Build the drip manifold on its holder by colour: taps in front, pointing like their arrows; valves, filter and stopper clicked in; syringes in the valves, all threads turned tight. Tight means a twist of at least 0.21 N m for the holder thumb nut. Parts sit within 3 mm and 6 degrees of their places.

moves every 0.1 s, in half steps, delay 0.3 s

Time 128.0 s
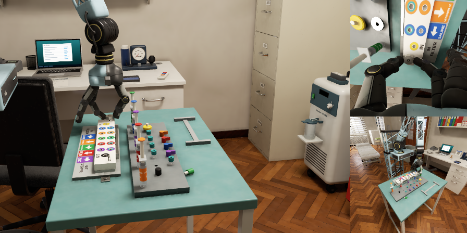C520 R440601541500600500402500482023t500476676i530601673m500522678r470601674e387430557

R499500498500496500500t500504499m500495499
R497500499500488500500t500501500m500499500
R497502499500472500500t500499500m500501500
R499502498500452500500
R499500498498422501500t500499500m500501500
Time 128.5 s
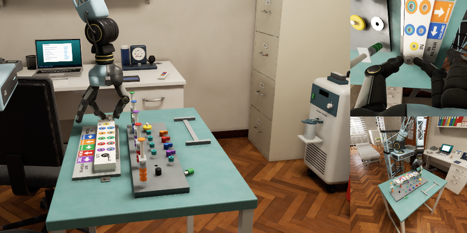C520 R439601541500600500402500480023t500476676i530601673m500522678r470601674e387430557

R499500498498400501500m500502500
R499500498500390500500t500496500m500504500
R499500498500388500500t500495499i500511494m500504500r500511494
R499500498500388500500t500495499i500516490r500516490
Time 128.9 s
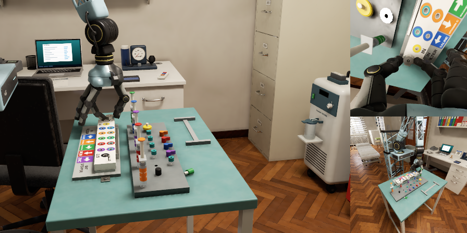C520 R439602541500600500415500448026t500474677i530601673m500523678r470601674e388430553

R500498500500392500500t500504499i500521485m500498500r500522484
R502498499500408500500m500495500
R502500499500432500500t500505500
R500500500500466500500t500504500i500503497m500495500
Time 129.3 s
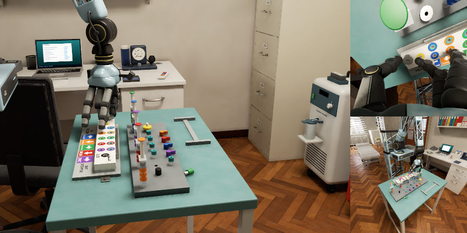C520 R439602540500600499490499400035t500469676i530613667m500527678r470612667e389428542

R500500500501498502500t500499500m500495500
R498500501503528501500t500502500m500496499
R498500501502552499500t500507498i500495504m500490496r500495505
R498500501500580500500t500511496i500493506m500484493r500493506e496502523
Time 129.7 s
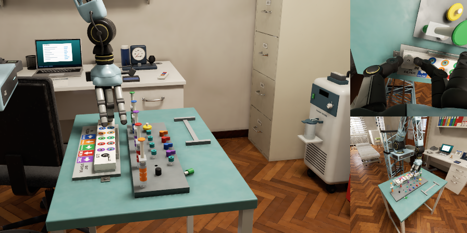C520 R439601540500600499531499405025t500474676i530624658m500522678r470624657e390428539

R498500501500602500500t500511496i500492506m500483493r500493506
R499500503500610500500t500511496i500492506m500482493r500492506
R499500503500612500500i500492506m500483494r500492506
R501500502500612500500i500492505r500492506
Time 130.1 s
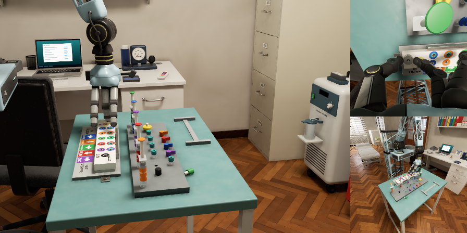C520 R439602540500600500496500400022t500475676i530621660m500521678r470621660e389428542

R501500502501608502500i500492505r500492505
R501500502500590500500i500492505r500492505
R500500500500566500500i500492505r500493504
R500498500500536500500i500492505r500493504
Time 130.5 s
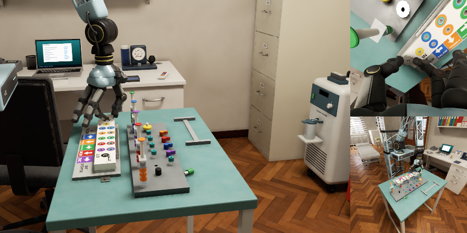C520 R439602541500600500423500436022t500475675i530611667m500520678r470612667e388429551

Ri500492504r500494503
hold
Rr500496502
Rt500508498i500498501m500487496
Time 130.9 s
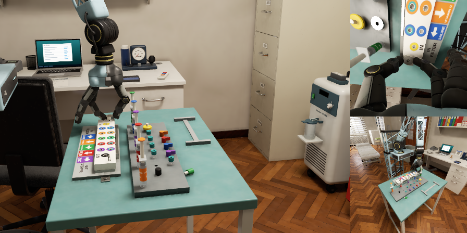C520 R439602541500600500402500481022t500475675i530601673m500520678r470603673e387431558

R500500500500496500500t500503499i500501500m500496499r500501500
R500500500500490500500t500499500m500501500r500502499
R500500500500472500500
R497500499500452500500t500499500
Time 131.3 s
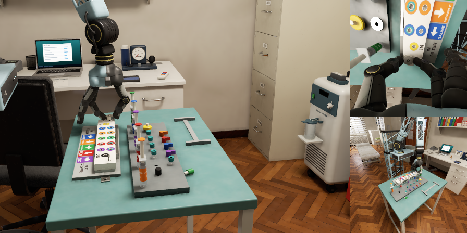C520 R439602541500600500402500481022t500475675i530596676m500521678r470598675e387431558

R497500499500424500500t500499500m500501500
R499500498500400500500t500497500m500503500
R499498498500390500500t500496500m500504500e506490449
R501498497500388500500i500502499r500502499
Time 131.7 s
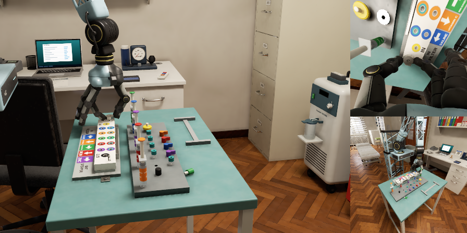C520 R439602541500600500410500456026t500473676i530597675m500522678r470600674e387430556

R501500497499388498500t500499500i500514492m500503500r500513492
R500500500500392500500t500502500i500527481m500498500r500525483
R500500500500408500500t500505500m500495500
R502498499500432500500
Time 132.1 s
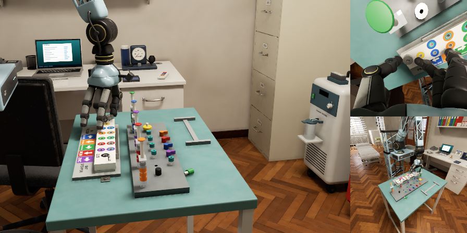C520 R439602540500600500470500405033t500470676i530598675m500526678r470601674e389429546

R500500500500466500500t500505500m500495500
R500500500500498500500t500505500m500495500
R498500501502528499500t500501500i500501500m500497499
R498500501502552499500t500505498i500498502m500490496r500499500
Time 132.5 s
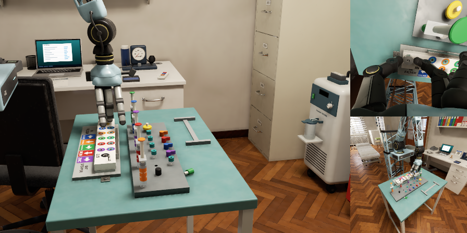C520 R439602540500600499530499405026t500473676i530623657m500522678r470623659e390428540

R498500501501580502500t500509496i500493506m500484493r500496504
R501500502501602502500t500511496i500493506m500482493r500492506
R501500502500610500500t500511496i500492506r500492506
R498500501500612500500i500492506r500492506e492504541
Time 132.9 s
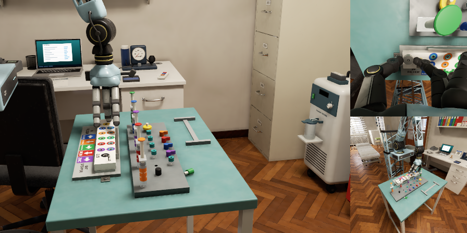C520 R439602540500600500505500400023t500475676i530624658m500521678r470621661e389428541

R501500502500612500500i500492506r500492505
R501500502500608500500i500492505r500493505
R500500500500590500500i500492505r500495503
R500500500500566500500t500508498i500495503m500487496r500496502
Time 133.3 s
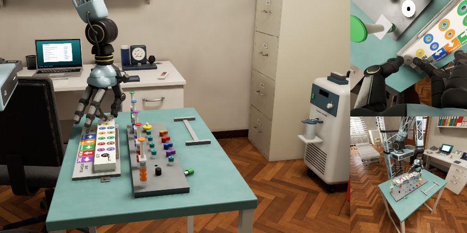C520 R439602541500600500431500428022t500475675i530614665m500520678r470611668e388429549

R500500500500532500500t500503499i500502499m500496499r500500499
R500500500498502501500t500499500i500505497m500501500r500503498
R499500498498474501500i500505497r500504498
R499500498500450500500t500499500m500501500
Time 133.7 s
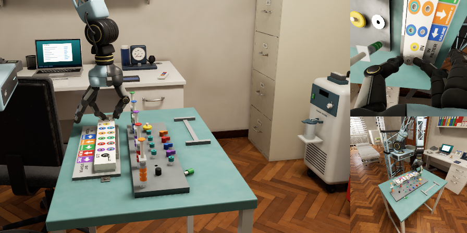C520 R439602541500600500402500479022t500475676i530606670m500520678r470604672e387431557

R499500498500422500500
R499500498500400500500t500497500m500503500
R500498500500390500500t500496500m500504500e507490446
R499498498500388500500i500501499r500501499
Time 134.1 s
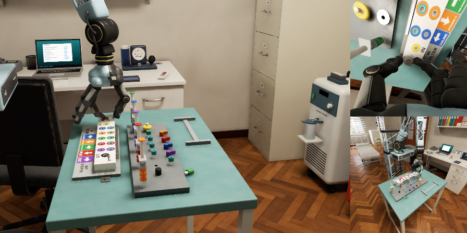C520 R439602540500600500415500448026t500473676i530611667m500522678r470608670e388430554

R501498497500388500500t500499500i500507495m500503500r500508494
R500500500500392500500t500502500i500513490m500498500r500517487
R500500500500408500500t500505500m500495500
R499500498502432499500i500507494
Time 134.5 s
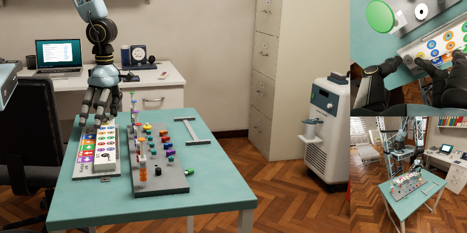C520 R439602540500600499470499405033t500470676i530612667m500526678r470608670e389429546

R500500500502466499500t500505500m500495500
R500500500500498500500t500505500m500499500
R500500500501528502500t500502499m500496498r500501499
R500500500501552502500t500506498i500496504m500489496r500498501
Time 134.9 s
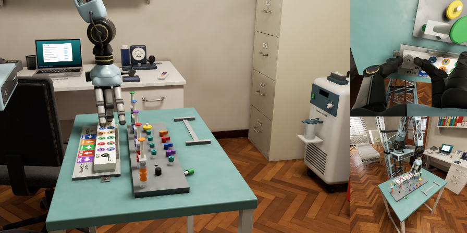C520 R439602540500600500530500405026t500474676i530624658m500523678r470623658e390428539

R500500500500580500500t500509496i500493506m500482493r500494505
R499500503500602500500t500511496i500493506r500492507
R499500503500612500500t500512496i500492506m500483494r500493505
R501500502500612500500i500492506r500494504
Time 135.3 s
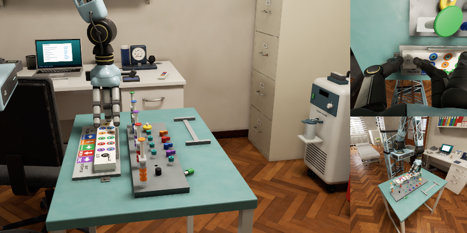C520 R439602540500600500505500400023t500475676i530623659m500521678r470620661e390428540

R501500502500612500500i500492506r500495503
R500500500500608500500i500492505r500493504e492508541
R500500500500590500500i500492505r500493505
R500498500500566500500i500493504r500492504
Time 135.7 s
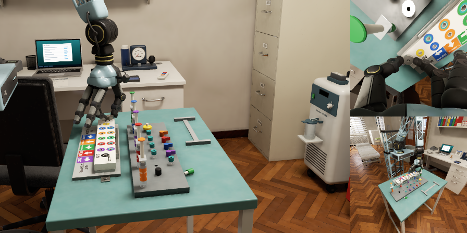C520 R439602541500600500430500428022t500476675i530613666m500520677r470611668e389429549

R500500500500534500500t500511496i500493504r500495503
R500500500500512500500i500494503r500500499
Ri500495502r500498501
Ri500496502
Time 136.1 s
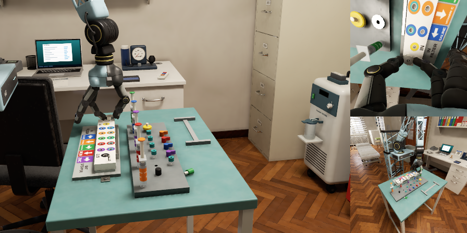C520 R439602541500600500402500480022t500476675i530604672m500520678r470602674e387431557

R500500500500498500500t500508498m500487496
R500500500500496500500t500503499i500501500m500496499r500501500
R500500500500490500500t500499500i500502499m500501500r500502499
R499500498500472500500
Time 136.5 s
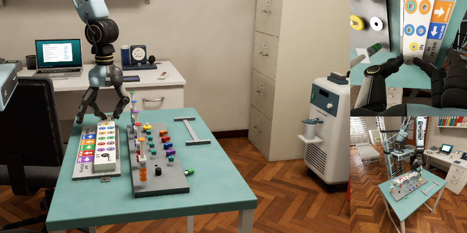C520 R439602541500600500402500482022t500476675i530598675m500520678r470600674e387431558

R499500498500450500500t500499500r500501499
R499500498500422500500t500499500m500501500
R499498498500400500500t500497500m500503500
R499498498500390500500t500496500m500504500
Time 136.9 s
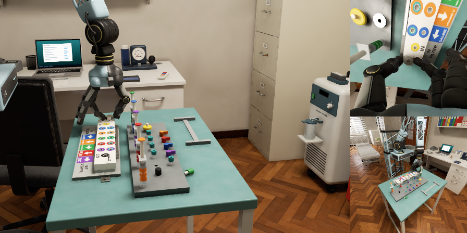C520 R439602541500600500405500467025t500474676i530600674m500522678r470601674e387431557

R499500498499388498500i500502499r500502499e507492450
R500500500499388498500t500499500i500513492m500503500r500512493
R500498500500392500500t500502500i500525483m500498500r500523484
R502498499500410500500t500505500m500495500
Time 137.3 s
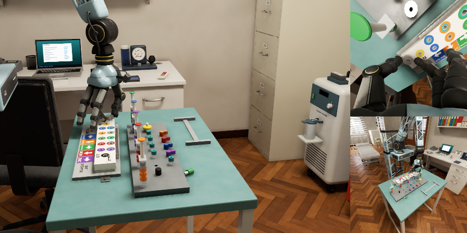C520 R439602540500600500451500413031t500471676i530600674m500525678r470602673e388429549

R502500499500432500500t500505500
R499500498500466500500t500505500m500495500
R499500498500498500500t500505500m500495500
R498500501501528502500t500501500m500499500
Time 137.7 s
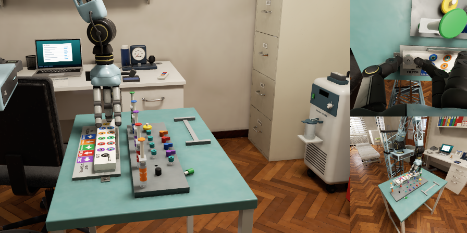C520 R439602540500600500527500404026t500473676i530623659m500523678r470623658e390428539

R498500501501552502500t500505498i500500499m500493497r500498502
R500502500500580500500t500509496i500496503m500486494r500494505
R498502501500602500500t500512496i500493506m500482493r500493506
R499500503500612500500i500493506r500493506
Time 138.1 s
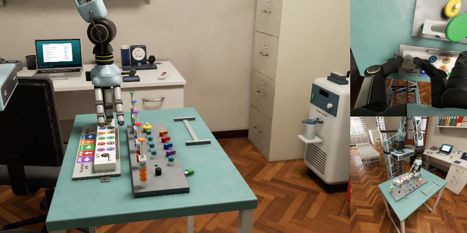C520 R439602540500600500518500402024t500474676i530623658m500522679r470625657e390428540

R501498502500612500500i500494504r500492506
R501500502500612500500i500495504r500492506e494506541
R501500502500608500500i500495503r500492506
R500500500500590500500t500511496i500494504r500492505
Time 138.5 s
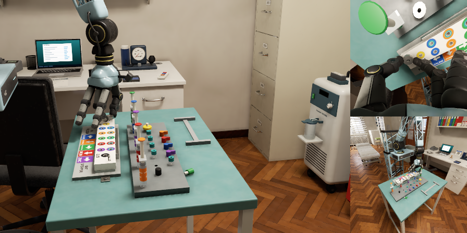C520 R439602540500600500447500415022t500475676i530614666m500520677r470618663e389429547

R500500500500564500500t500508497i500497502m500487495r500495503
R500500500500532500500t500503499i500501499m500496499r500501499
R500500500500502500500t500499500i500504497m500501500r500506496
R500500500500474500500
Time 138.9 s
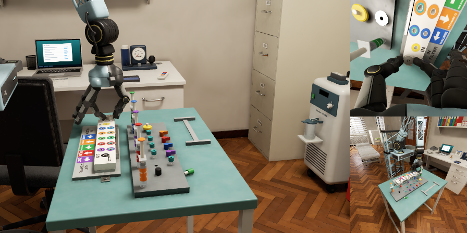C520 R439602541500600500404500472022t500476676i530607671m500520678r470607671e388430556

R499500498500450500500t500499500m500501500
R499500498500422500500t500499500i500501500
R499498498500400500500t500497500m500503500
R499498498499390498500t500496500m500504500
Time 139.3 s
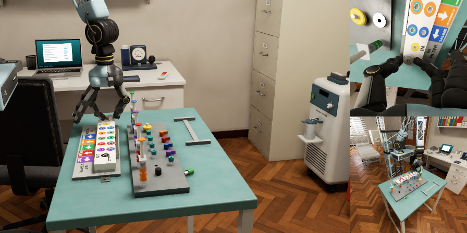C520 R439602541500600500405500468025t500474676i530610669m500522678r470611668e388431557

R499500498499388498500i500501499m500505500r500502499
R499500498500388500500t500498500i500506495m500503500r500507495
R502500499500392500500t500502500i500514488m500498500r500512490
R502498499500408500500t500505500m500495500e506496459
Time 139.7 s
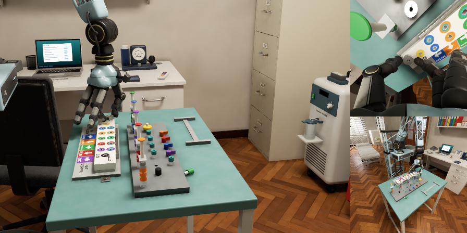C520 R439602540500600500451500413031t500471676i530611668m500525678r470612667e388429549

R500498500500432500500t500505500
R499500498500466500500t500505500i500508493m500495500
R500502500500498500500t500505500m500495500
R500500500500528500500t500500499m500499500
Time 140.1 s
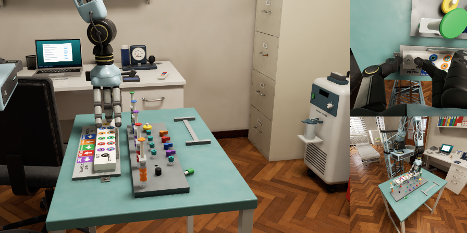C520 R439602540500600500527500404027t500473676i530618662m500523678r470621661e390428539

R500500500500552500500t500504499i500503497m500494498r500503497
R498500501500580500500t500509497i500499501m500487495r500499501
R499500503500602500500t500512496i500495504m500482493r500495504
R499500503500612500500t500512496i500493506r500492506
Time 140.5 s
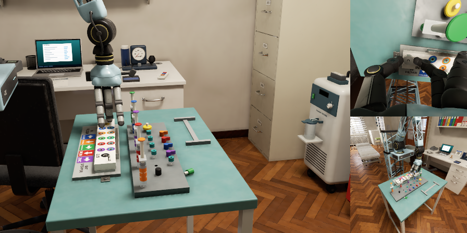C520 R439602540500600500518500402025t500474676i530621660m500522678r470621660e390428540

R501500502500612500500t500512496i500492506r500492506
R500500500500612500500i500492506r500492506
R500500500500608500500i500493504r500492505
R500500500500590500500r500495503e495506532
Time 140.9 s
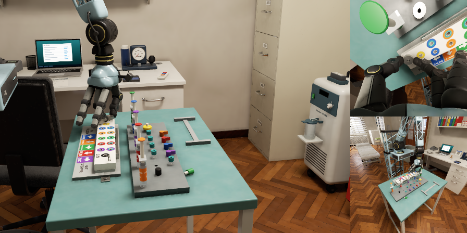C520 R439602541500600500447500415022t500476676i530615665m500521678r470615665e389429547

R500500500500566500500
R500500500500534500500i500493504r500496502
R498500501500512500500i500492505r500495503
hold
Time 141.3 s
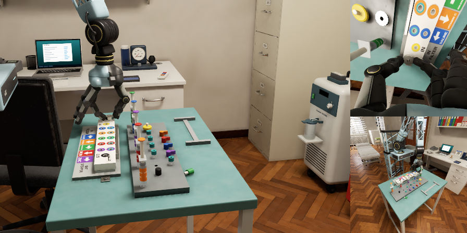C520 R439602541500600500404500472022t500476676i530607670m500521678r470606671e388431556

Ri500496502r500495502
R500500500500498500500t500509497i500499500m500487495r500498501
R500500500500494500500t500503499i500501499m500496499r500501499
R500500500500490500500t500499500i500502499m500501500r500503499
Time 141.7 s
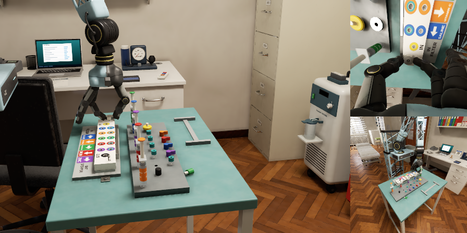C520 R439602541500600500402500482022t500476676i530599675m500521678r470601674e387431558

R499500498500472500500i500502499
R499500498500452500500t500499500
R499500498500424500500t500499500m500501500
R498500501500400500500t500497500m500503500
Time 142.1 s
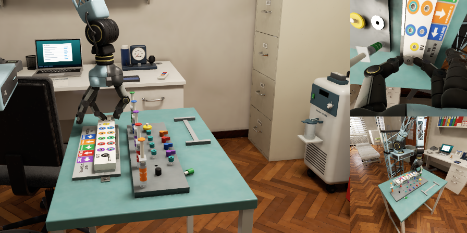C520 R439602541500600500404500472025t500474676i530600674m500522678r470603673e388431557

R499498498500390500500t500495500i500508495m500506500r500507495
R501498497500388500500t500496500i500516490m500505500r500512492
R501500497500388500500t500498500i500516489m500503500r500517488
R500500500500392500500t500503500i500517487m500498500r500517487
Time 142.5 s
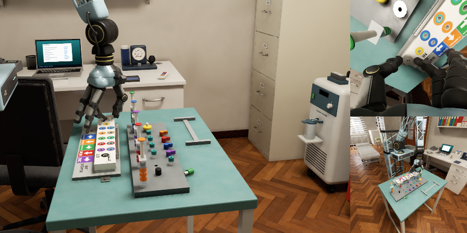C520 R439602541500600500434500425029t500472676i530601674m500524678r470603673e388430551

R500500500500408500500t500505500m500495500r500511491
R500498500502432499500t500505500
R500500500502466499500t500505500m500495500
R499500498500498500500t500505500m500495500
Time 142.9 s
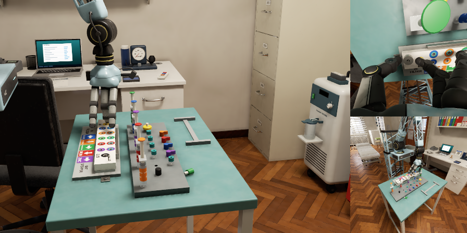C520 R439602540500600499516499401031t500472676i530622659m500526678r470623659e390428541

R500500500500528500500t500501500m500495500
R500500500500552500500t500503499m500497499
R498500501500580500500t500507497i500495504m500490496r500497503e498502522
R499500503500602500500t500512496i500493506m500484494r500493506
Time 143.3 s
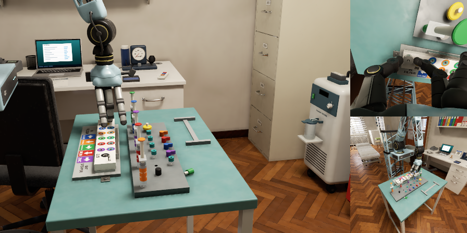C520 R439602540500600500527500404024t500475676i530624657m500522678r470625657e390428539

R500500500500610500500t500512496i500492506m500483493r500493506
R500500500500612500500t500512496i500492506m500483494r500492506
R501500502500612500500i500492506r500492506
R501500502500608500500i500492505r500492506
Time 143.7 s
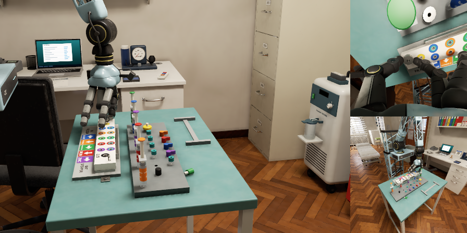C520 R439602540500600500466500406022t500476676i530620661m500521678r470620661e389428544

R500500500500590500500i500492505r500492505
R500500500500566500500t500509497i500495503m500487495r500495503
R500500500500532500500t500503499i500502499m500496499r500501499
R500500500500502500500t500499500i500505497m500501500r500506496
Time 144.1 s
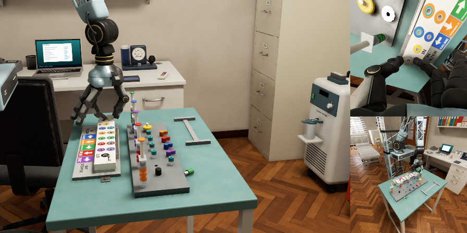C520 R439602541500600500409500460022t500476676i530610668m500521678r470611668e388430554

R499500498500474500500
R499500498500450500500t500499500
R497500499500422500500t500499500m500501500
R497498499500400500500t500497500m500503500
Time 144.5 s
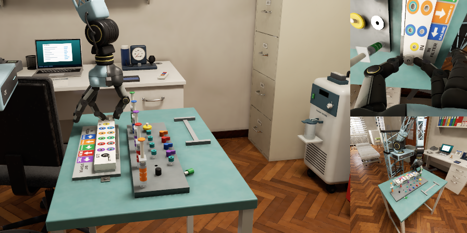C520 R439602541500600500404500473025t500474676i530611667m500522678r470612667e388431557

R499498498500390500500t500495500i500505497m500506500r500504497
R501500497500388500500i500509494m500505500r500507494
R502500499500388500500t500498500i500509493m500503500r500509493
R502500499500392500500t500503500i500508493m500497500r500509493
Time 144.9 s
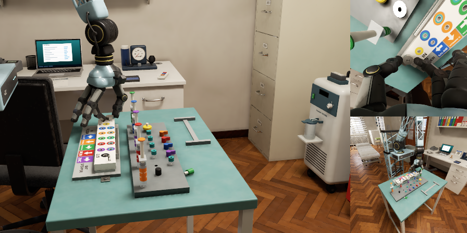C520 R439602540500600500434500425029t500472676i530612667m500524678r470613666e388429552

R500498500500408500500t500506500m500495500e504496458
R499500498500432500500m500495500r500502498
R499500498500466500500t500506500m500495500
R500500500502498499500t500501500m500495500
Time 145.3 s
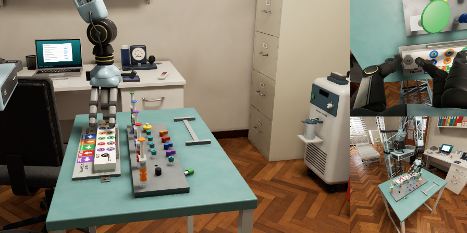C520 R439602540500600500516500401031t500472676i530620661m500525678r470625657e390428541

R500500500502528499500m500495500
R500500500500552500500t500504499i500503497m500495498r500502498
R499500503500580500500t500509497i500500499m500490496r500499500
R499500503500602500500t500514495i500496503m500484493r500496504
